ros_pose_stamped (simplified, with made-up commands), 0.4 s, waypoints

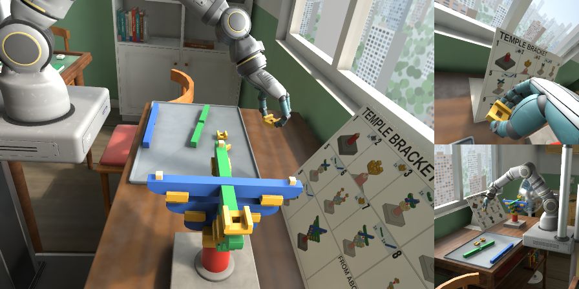R 597 -64 201, 17 13 -98, 65 -76 1, 27, tips 13 19 104, 21 59 106, 5 59 105. Base. Camera 398 -684 493, 11 85 -51, 99 -7 10
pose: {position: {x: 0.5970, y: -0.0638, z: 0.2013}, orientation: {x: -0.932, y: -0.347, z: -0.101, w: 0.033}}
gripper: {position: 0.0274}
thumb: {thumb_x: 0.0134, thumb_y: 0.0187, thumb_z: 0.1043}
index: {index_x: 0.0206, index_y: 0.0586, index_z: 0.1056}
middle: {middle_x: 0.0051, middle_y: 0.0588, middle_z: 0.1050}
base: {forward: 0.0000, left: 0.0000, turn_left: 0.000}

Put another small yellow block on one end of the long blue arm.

pose: {position: {x: 0.5765, y: -0.2142, z: 0.2487}, orientation: {x: -0.986, y: -0.127, z: -0.104, w: 0.005}}
gripper: {position: 0.0127}
thumb: {thumb_x: 0.0142, thumb_y: 0.0303, thumb_z: 0.1019}
index: {index_x: 0.0198, index_y: 0.0523, index_z: 0.1043}
middle: {middle_x: 0.0056, middle_y: 0.0538, middle_z: 0.1039}
